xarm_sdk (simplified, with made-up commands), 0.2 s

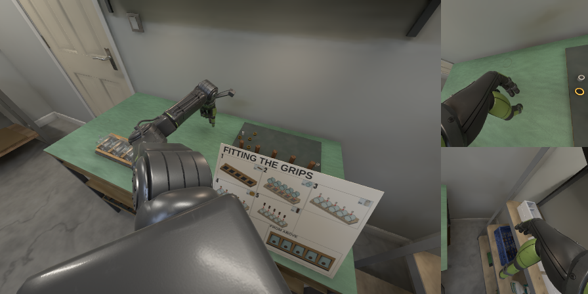R 506 -189 505, 0 0 -100, 100 0 0, 96, tips 15 -12 123, 21 106 124, 4 106 125, -13 107 122, -28 104 102. L 289 704 101, 0 -18 -98, -23 -96 17, 24, tips 15 -28 124, 24 -66 125, 6 -67 125, -10 -40 67, -21 -39 60. Base. Head 66 46. Camera 54 76 615, 28 63 -72, 91 -41 0
right.set_servo_cartesian([506.2, -189.0, 505.0, -179.9, 0.1, 90.0])
right.set_gripper_position(850)
right.move_thumb(14.9, -12.0, 123.1)
right.move_index(21.1, 105.7, 124.2)
right.move_middle(3.9, 106.3, 125.3)
right.move_ring(-12.5, 106.7, 121.6)
right.move_little(-28.1, 104.4, 102.2)
left.set_servo_cartesian([288.8, 704.1, 101.3, 169.9, -2.1, -13.1])
left.set_gripper_position(212)
left.move_thumb(15.2, -27.6, 124.2)
left.move_index(23.6, -66.5, 125.1)
left.move_middle(6.3, -66.6, 125.1)
left.move_ring(-9.9, -40.2, 66.5)
left.move_little(-20.8, -39.2, 59.8)
base.move(0.0, 0.0, 0.0)
head.move(66.0, 46.0)

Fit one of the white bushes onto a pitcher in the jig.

right.set_servo_cartesian([506.2, -189.1, 504.8, -179.9, 0.0, 90.0])
left.set_servo_cartesian([344.4, 681.1, 96.3, 172.8, -1.3, -16.4])
left.set_gripper_position(213)
left.move_thumb(14.9, -26.9, 124.6)
left.move_index(24.1, -65.9, 125.6)
left.move_middle(6.3, -65.8, 125.5)
left.move_ring(-10.7, -40.3, 66.0)
left.move_little(-20.8, -39.4, 59.1)
base.move(0.1, 0.0, 0.0)
head.move(65.9, 46.0)
